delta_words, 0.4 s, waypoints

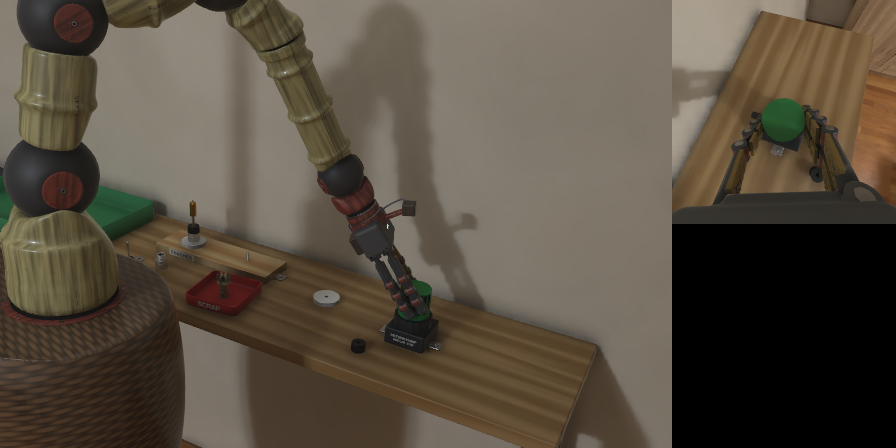R 183 700 1233, 54 84 -8, -14 0 -99, 57. Camera 792, 2 41 91, 100 -5 0

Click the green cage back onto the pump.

R left 1 down 7 tipaway 0 close 8
